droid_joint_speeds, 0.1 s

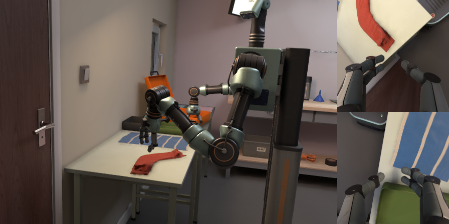R joints -10 67 95 73 -83 -15, 385 -514 73, -4 12 -99, 95 32 0, 36, tips 0 -27 145, 12 26 146, -12 26 147. L joints 5 27 125 48 -106 -21, 449 228 166, 24 -32 -92, -65 65 -40, 36, tips 0 27 145, 12 -26 146, -12 -26 147. Torso joints 727. Base. Camera 86 1374 538, 23 -95 -19, -97 -25 5

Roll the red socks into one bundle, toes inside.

[0.01, -0.01, -0.05, 0.01, 0.00, -0.05, 0.72, 0.000, 0.000, 0.000, 0.000, 0.000, 0.000, 0.000, 0.000, 0.000, 0.02, -0.08, 0.01, -0.07, -0.07, -0.02, 0.71, 0.000, 0.000, 0.000, 0.000, 0.000, 0.000, 0.000, 0.000, 0.000, 0.000, -0.166, 0.210, 0.50]
